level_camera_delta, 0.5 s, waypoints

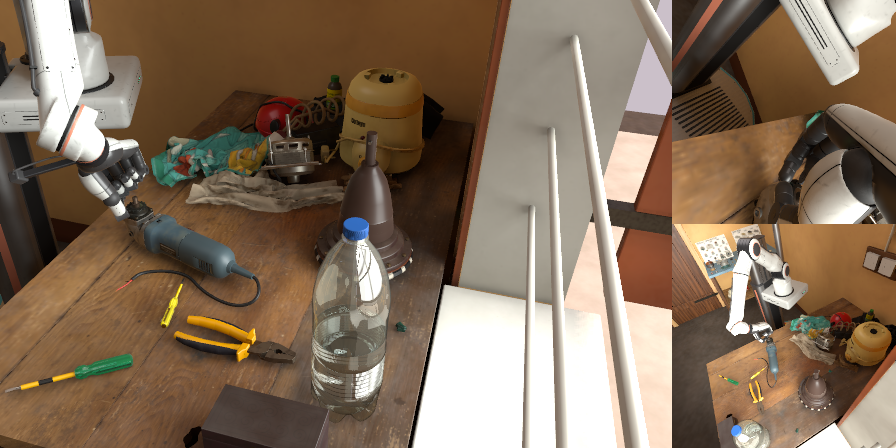R -397 686 1028, 27 96 9, -30 -1 95, 0, tips 24 56 155, 26 77 157, 9 61 104, -14 57 93, -30 55 84. Base. Camera 1511, 2 56 83, 100 -3 0

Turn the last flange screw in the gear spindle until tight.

R500499499500567500500t501505497i501496497m501500491r500501492l501502493 B500500500
